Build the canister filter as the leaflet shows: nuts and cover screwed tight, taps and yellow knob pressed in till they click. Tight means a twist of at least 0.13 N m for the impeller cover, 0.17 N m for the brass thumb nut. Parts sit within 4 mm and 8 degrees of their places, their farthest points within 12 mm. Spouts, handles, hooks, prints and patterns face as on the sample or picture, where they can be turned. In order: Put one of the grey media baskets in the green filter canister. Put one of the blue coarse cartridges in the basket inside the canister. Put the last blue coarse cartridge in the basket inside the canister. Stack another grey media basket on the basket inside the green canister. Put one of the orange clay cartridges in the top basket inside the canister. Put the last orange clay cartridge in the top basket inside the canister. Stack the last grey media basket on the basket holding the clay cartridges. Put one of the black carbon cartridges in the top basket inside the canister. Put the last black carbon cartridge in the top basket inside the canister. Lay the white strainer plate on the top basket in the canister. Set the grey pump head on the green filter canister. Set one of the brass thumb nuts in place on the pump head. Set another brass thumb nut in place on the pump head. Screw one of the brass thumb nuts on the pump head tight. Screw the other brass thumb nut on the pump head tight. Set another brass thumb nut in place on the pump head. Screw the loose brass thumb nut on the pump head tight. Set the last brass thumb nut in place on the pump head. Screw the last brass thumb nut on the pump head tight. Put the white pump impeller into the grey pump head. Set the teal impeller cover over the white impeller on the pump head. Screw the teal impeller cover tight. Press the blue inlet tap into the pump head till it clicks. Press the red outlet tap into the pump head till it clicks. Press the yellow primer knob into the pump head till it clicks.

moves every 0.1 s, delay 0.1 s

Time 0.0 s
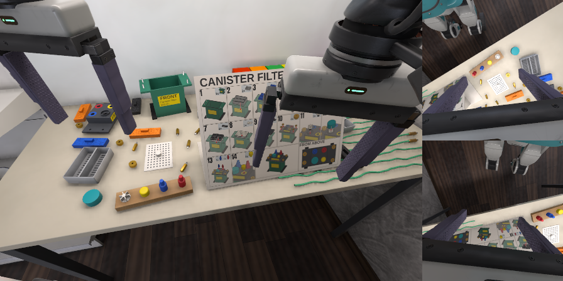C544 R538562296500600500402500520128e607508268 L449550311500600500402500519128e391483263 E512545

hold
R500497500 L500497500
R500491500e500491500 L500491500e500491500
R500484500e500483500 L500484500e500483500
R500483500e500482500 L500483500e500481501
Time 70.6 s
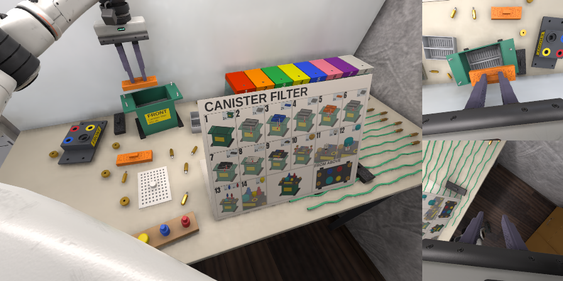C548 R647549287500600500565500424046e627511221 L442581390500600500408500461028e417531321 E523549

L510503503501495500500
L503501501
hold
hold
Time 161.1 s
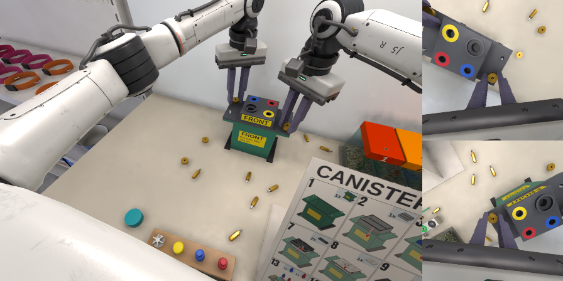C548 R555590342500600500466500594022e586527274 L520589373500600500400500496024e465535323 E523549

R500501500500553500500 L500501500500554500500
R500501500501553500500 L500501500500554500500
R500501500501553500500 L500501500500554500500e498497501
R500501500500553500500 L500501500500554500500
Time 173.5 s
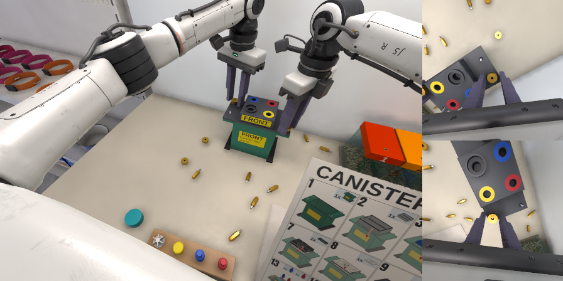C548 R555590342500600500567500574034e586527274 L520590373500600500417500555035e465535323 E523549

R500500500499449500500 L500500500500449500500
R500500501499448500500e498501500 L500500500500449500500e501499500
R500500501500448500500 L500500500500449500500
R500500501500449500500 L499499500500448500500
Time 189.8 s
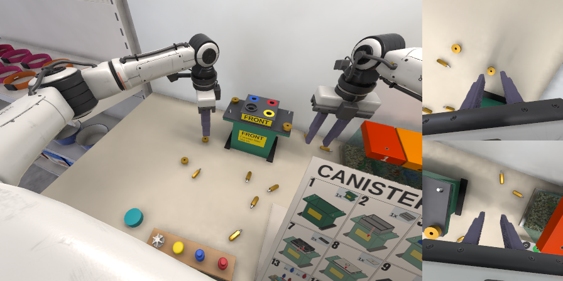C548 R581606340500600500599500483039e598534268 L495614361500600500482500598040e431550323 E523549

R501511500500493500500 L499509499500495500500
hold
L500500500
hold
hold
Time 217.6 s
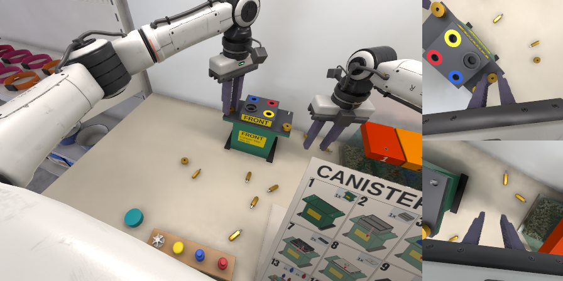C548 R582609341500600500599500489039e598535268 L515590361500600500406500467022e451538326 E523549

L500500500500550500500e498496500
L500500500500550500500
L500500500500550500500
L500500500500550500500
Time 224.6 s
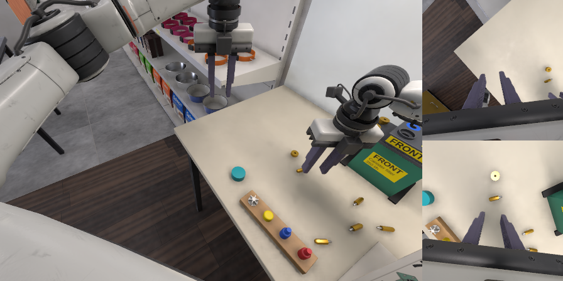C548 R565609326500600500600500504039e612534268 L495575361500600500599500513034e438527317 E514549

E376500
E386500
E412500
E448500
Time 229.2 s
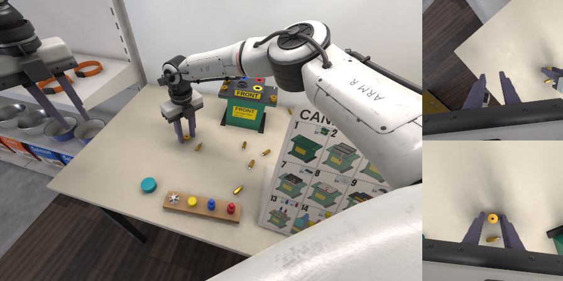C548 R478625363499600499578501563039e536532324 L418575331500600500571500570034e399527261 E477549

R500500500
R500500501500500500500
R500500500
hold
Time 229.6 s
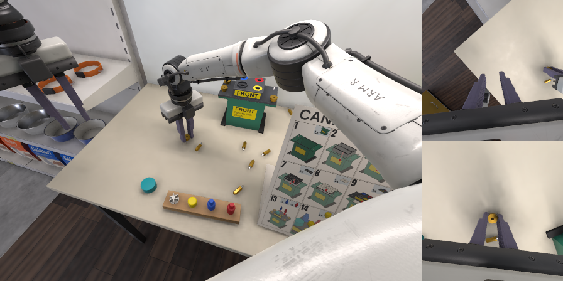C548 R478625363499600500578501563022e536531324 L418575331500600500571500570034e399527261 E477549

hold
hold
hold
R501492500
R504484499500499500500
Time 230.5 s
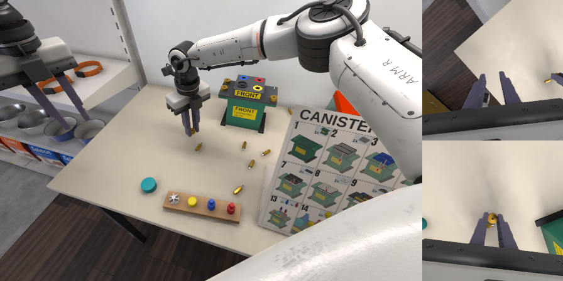C548 R487612362499600500574500567022e549520325 L418575331500600500572500570034e399527261 E477549

R538467496499494499500
R539467498499495499500
R539467500499495500500e537480492
R539467502499494500500
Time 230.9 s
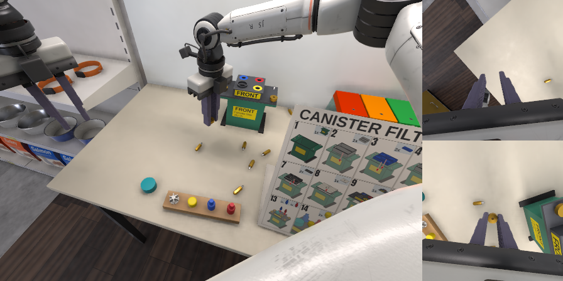C548 R504597361499600500568501573022e567511323 L418575331500600500571500570034e399527261 E477549

R539467505499494499500
R539468507500494499500
R539470510500494499500
R540471513500495499500
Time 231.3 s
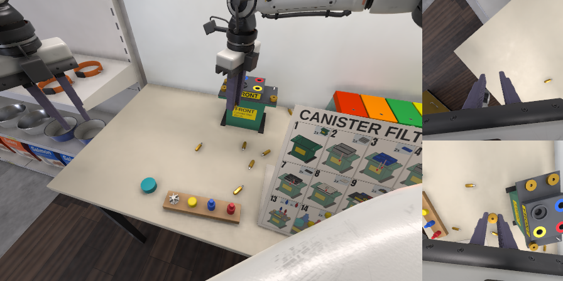C548 R524582365500600500560500580022e581507319 L418575331500600500571500570034e399527261 E477549

R540474518500495500500
R540477521500494500500
R540484525500494499500e507500497
R539492529500495499500e501501500
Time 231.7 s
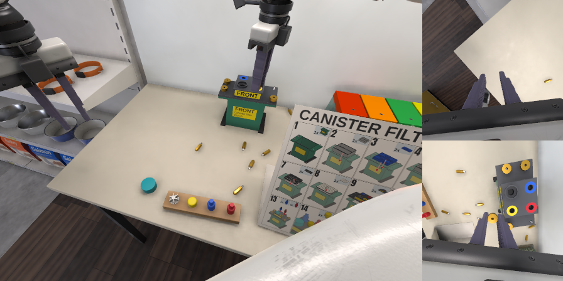C548 R539573373499600499554501584022e588507316 L418575331500600500571500570034e399527261 E477549

R537503532500494499500
R535513533500494499500
R530519533501495499500
R525521531501495499500
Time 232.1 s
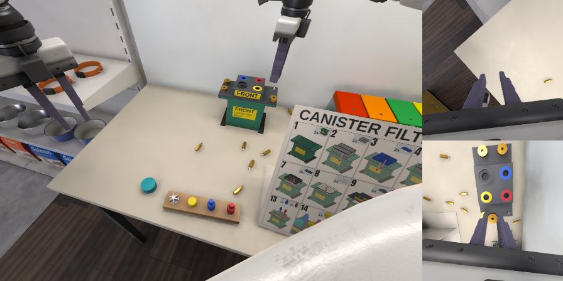C548 R555578387499600498547502588022e585512319 L418575331500600500572500570034e399527261 E477549

R516519522501496499500
R508515513501497500500
R503508506
R501503502
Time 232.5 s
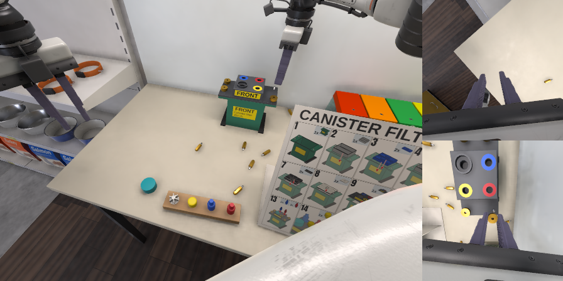C548 R560584394500600499543501591022e580517322 L418575331500600500571500570034e399527261 E477549

hold
hold
R496504502
R493508504
R495510503
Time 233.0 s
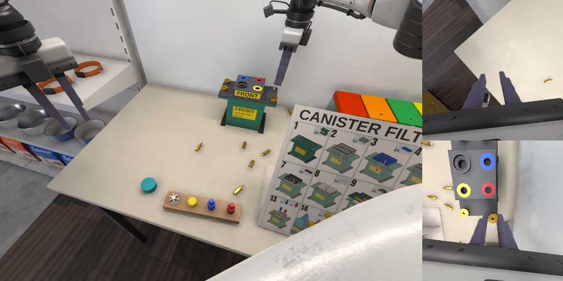C548 R558586395500600499543501590022e578518323 L418575331500600500571500570034e399527261 E477549

R499510501
R500508500
R500507500
R500505500
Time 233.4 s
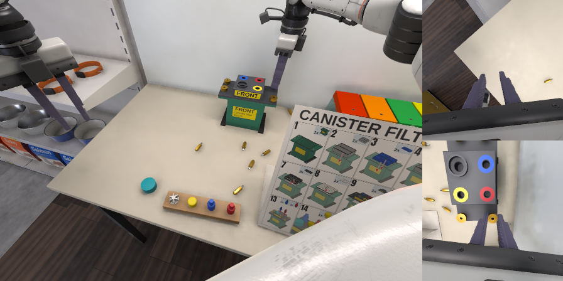C548 R558589395500600499543501591022e578520324 L418575331500600500572500570034e399527261 E477549

hold
R500502501501500500500
hold
hold
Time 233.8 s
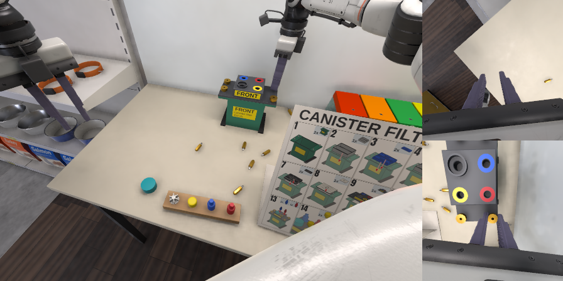C548 R558590395500600500543500590022e579519323 L418575331500600500572500570034e399527261 E477549

R500502500500517500500
R500502500500535500500
R500502500500541500500
R500502500500542500500
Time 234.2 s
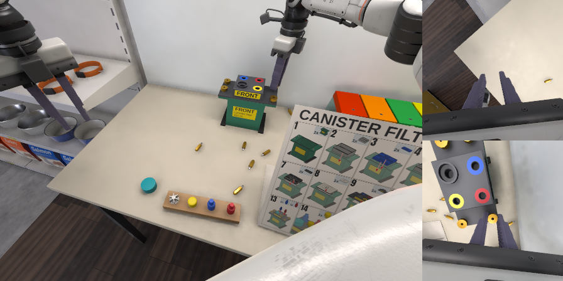C548 R558590395500600500570501571022e579519323 L418575331500600500571500570034e399527261 E477549

R500502500500542500500
R500502500500541500500
R499502501501541500500
R499502501501539500500
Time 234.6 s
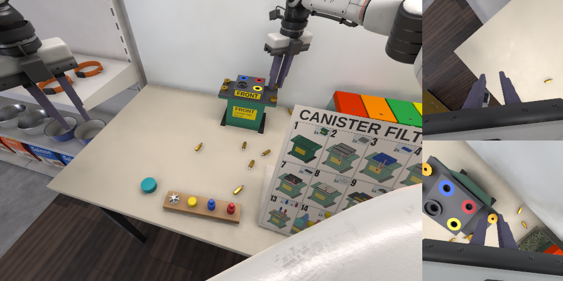C548 R558590395500600500600500509022e579519323 L418575331500600500571500570034e399527261 E477549

R500502501500525500500
hold
hold
hold
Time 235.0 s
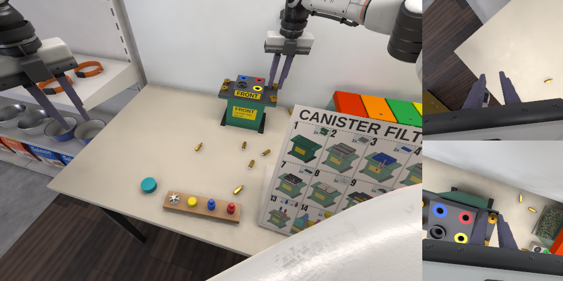C548 R558590395500600501599500487022e579519323 L418575331500600500571500570034e399527261 E477549

R500502500500500500512
R500502500499500500500
hold
hold
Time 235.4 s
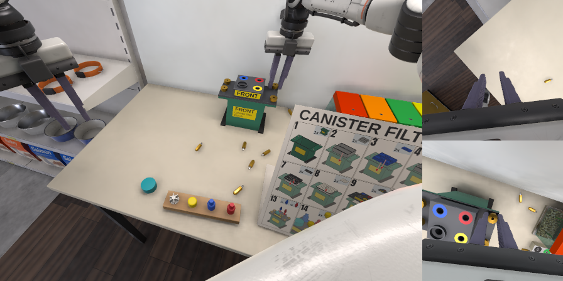C548 R558590395500600500599500487028e579518323 L418575331500600500571500570034e399527261 E477549

hold
R500500500
R500499500499488500500
R500499500499468500500
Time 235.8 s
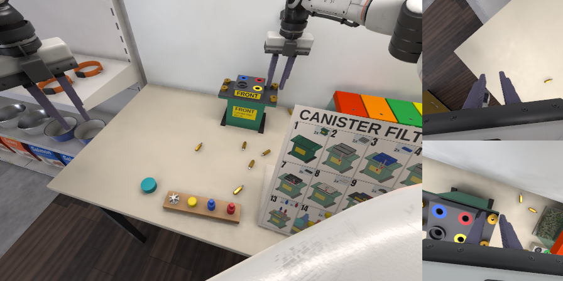C548 R558590395500600501599500490034e579519323 L418575331500600500571500570034e399527261 E477549

R500500500499454500500
R500500499499449500500
R501500499500448500500
R501500500500448500500
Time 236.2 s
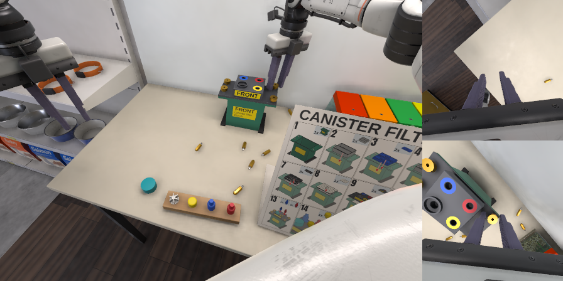C548 R558590395500600499583501555034e579520323 L418575331500600500571500570034e399527261 E477549

R500500501500449500500
R500500501500449500500
R500500500500448499500
R500500500500448499500
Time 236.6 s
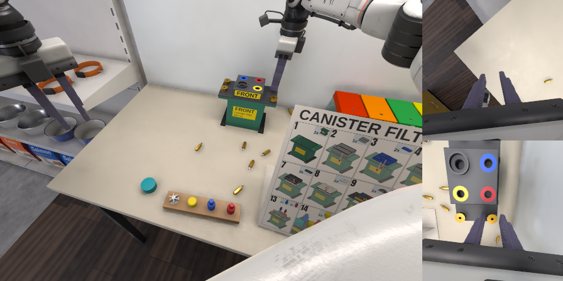C548 R558590395500600500520500598034e579521323 L418575331500600500571500570034e399527261 E477549

R500500500500449500500
R500500501499449500500
R500500501499449500500e496499500
R499500500500449500500
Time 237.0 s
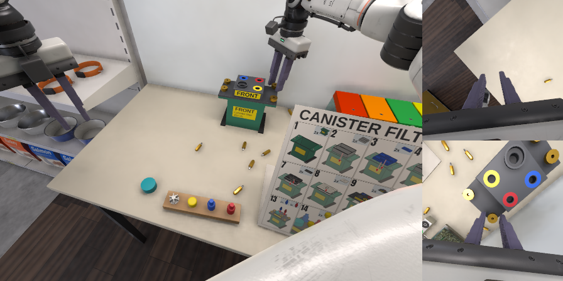C548 R558590395500600499437501578034e579522324 L418575331500600500572500570034e399527261 E477549

R499499500500448500500
R500500500500448499500
R500500501500460499500
R500500500500481500500
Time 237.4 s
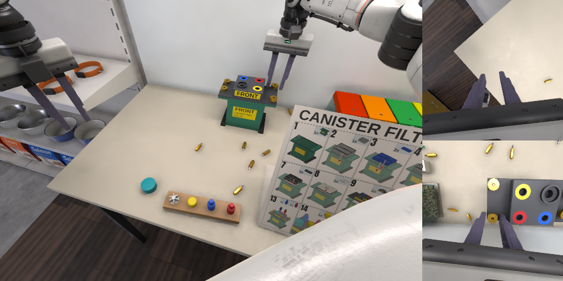C548 R558590395501600500402501522034e579522324 L418576331500600500572500570034e399527261 E477549

R500500500
hold
R500500500500501500466
hold
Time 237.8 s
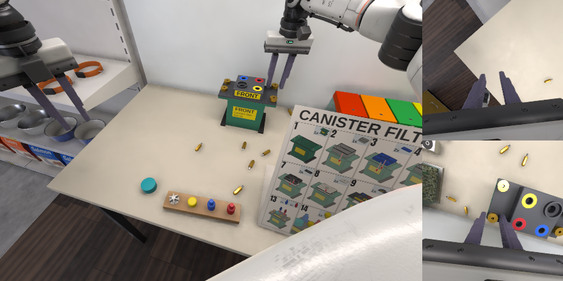C548 R558590396500600500401500513034e579522324 L418576331500600500571500570034e399527261 E477549

hold
hold
hold
hold
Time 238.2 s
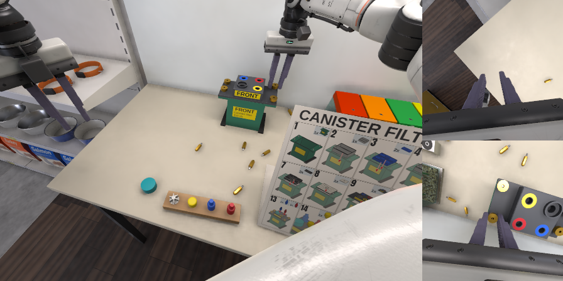C548 R558590395500600500401500513022e579522324 L418576331500600500571500570034e399527261 E477549

R500500500500512500500
R500500500500533500500
R500500500500548500500
R500500500500552500500
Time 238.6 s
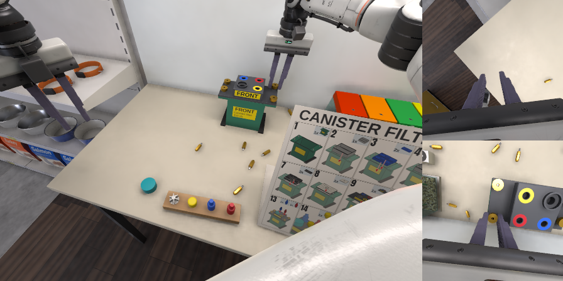C548 R558590395501600500411501545022e579522324 L418576331500600500571500570034e399527261 E477549

R500500500501552500500
R500500500501553500500e500496500
R500500500500553501500
R499500500501553501500
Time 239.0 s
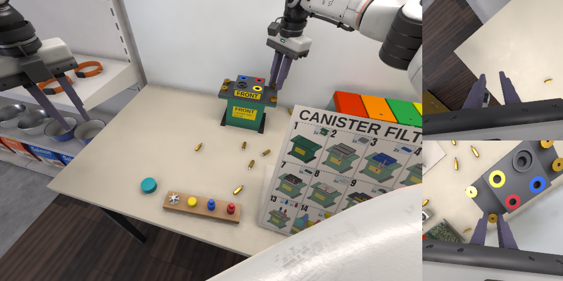C548 R558590395500600499480501598022e579521324 L418575331500600500571500570034e399527261 E477549

R499500500501553500500
R499500500500553500500
R499500501501552500500
R499500501501552500500
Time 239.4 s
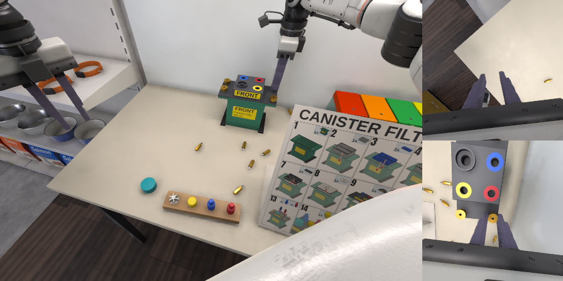C548 R558590395500600499548501588022e579521324 L418575331500600500571500570034e399527261 E477549

R499500501501553501500e501495499
R499500501501553500500
R499500501501553500500
R499500501501553500500
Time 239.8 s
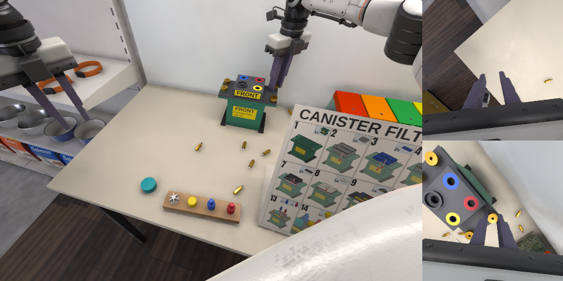C548 R558590395500600499597500526022e579519323 L418575331500600500571500570034e399527261 E477549

R499500502501541500500
R500500502501519500500
R500500501500505501500
hold
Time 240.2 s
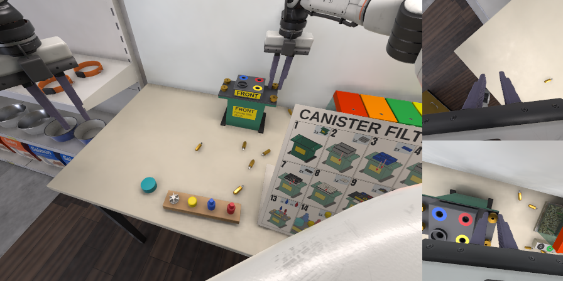C548 R558590395501600501598499479022e580518323 L418575331500600500572500570034e399527261 E477549

hold
R500500501
R500500501498500501512
hold
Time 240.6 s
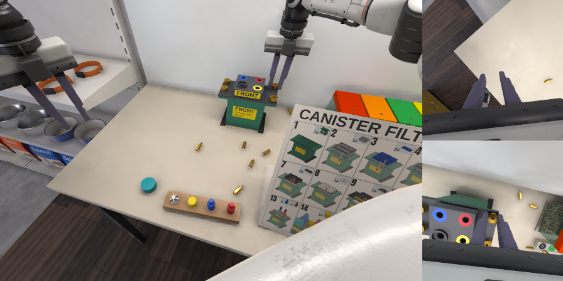C548 R558590395500600502598500479022e580519323 L418575331500600500571500570034e399527261 E477549

hold
hold
R501500499498488500500
R501500499498467499500
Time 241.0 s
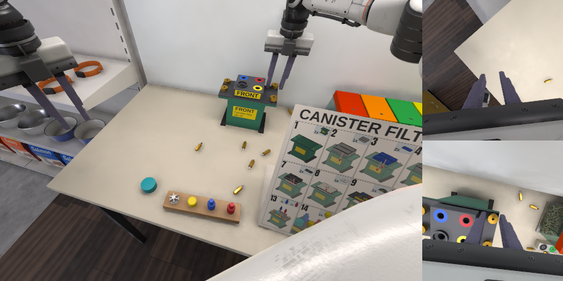C548 R557590396499600502598501481034e580519323 L418575331500600500571500570034e399527261 E477549

R500501499498453499500
R500501499499448499500
R501500499499448500500
R501500499499448500500e499499499
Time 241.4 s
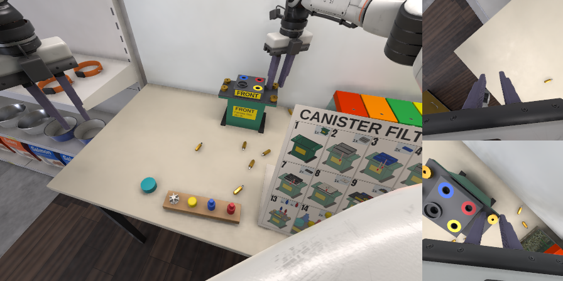C548 R558590395500600500588500548034e579520323 L418575331500600500571500570034e399527261 E477549

R500500500500448500500
R500499501500449500500
R501500500500449499500
R500500501500448499500
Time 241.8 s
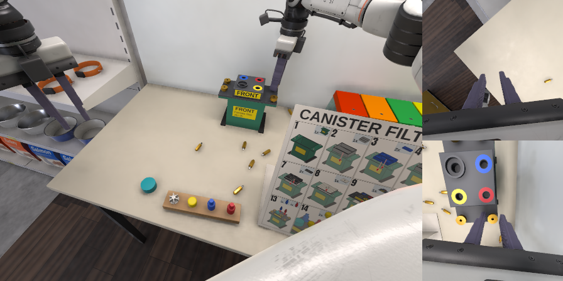C548 R558589395500600500528500596034e579520323 L418575331500600500571500570034e399527261 E477549

R500500500500448500500
R500500500500449500500
R501501500499449500500
R500500500499448499500
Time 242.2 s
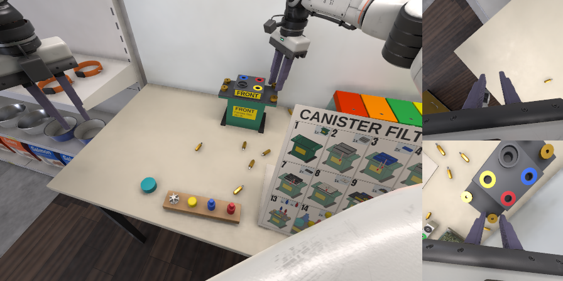C548 R558590395500600500452500588034e579522324 L418575331500600500571500570034e399527261 E477549

R499500501500448499500
R499500501500449500500
R500500500500461500500
R500500500500481500500
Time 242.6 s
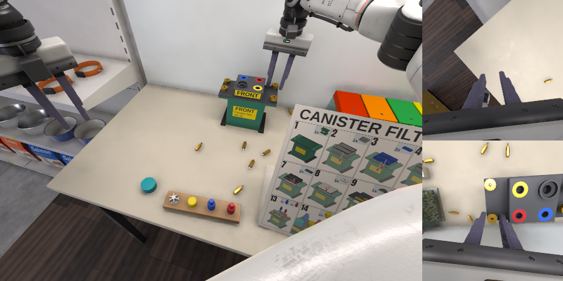C548 R558590396500600500405500530034e579522324 L418575331500600500571500570034e399527261 E477549

hold
hold
R500500500500501500466
hold
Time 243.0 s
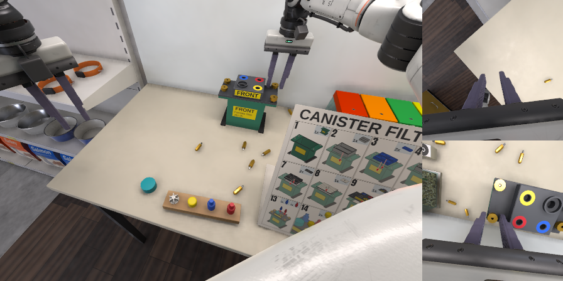C548 R558590396500600500402500521034e579523324 L418575331500600500571500570034e399527261 E477549

R500500500500500500500
hold
hold
hold
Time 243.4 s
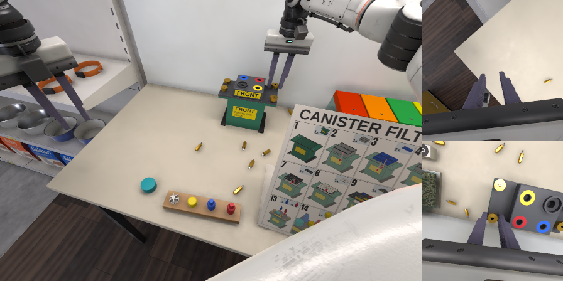C548 R558590396500600500402500521022e579523324 L418575331500600500571500570034e399527261 E477549

hold
hold
R500500500500512500500e499495499
R500500500500533500500
R500500500500548500500
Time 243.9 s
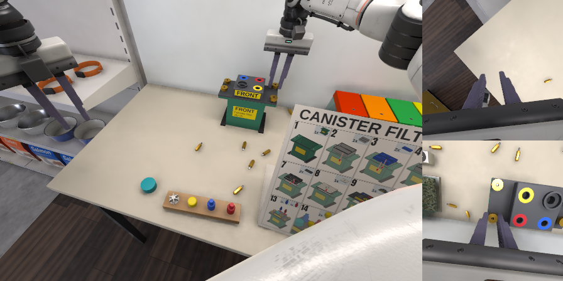C548 R558590396501600500410501543022e579521324 L418575331500600500572500570034e399527261 E477549

R500500500500552500500
R500500500501552500500
R499500500501553501500
R499500500501553501500
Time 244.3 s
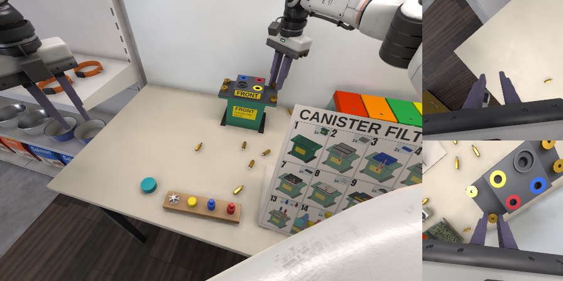C548 R558590395501600499478501598022e579521324 L418575331500600500572500570034e399527261 E477549

R499500500500553501500
R499500500501553501500
R499500500501552500500
R499500500500552500500e498495499
